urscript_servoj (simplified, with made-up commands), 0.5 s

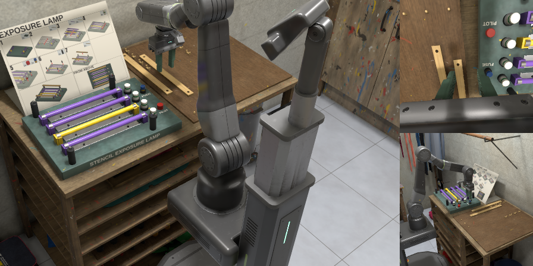R joints 6 24 86 1 70 -6, 499 -107 153, 0 1 -100, 0 100 1, 39. Torso joints 354. Base. Camera -704 769 1135, 57 -50 -65, -63 -78 5
servoj([0.0999, 0.4130, 1.5091, 0.0114, 1.2233, -0.1039])
rq_move(163)
set_torso([0.354])
set_base([0.000, 0.000, 0.0000])

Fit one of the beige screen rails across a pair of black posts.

servoj([0.2625, 0.5983, 1.4521, 0.0030, 1.0936, -0.2642])
set_base([0.000, 0.000, -0.0001])
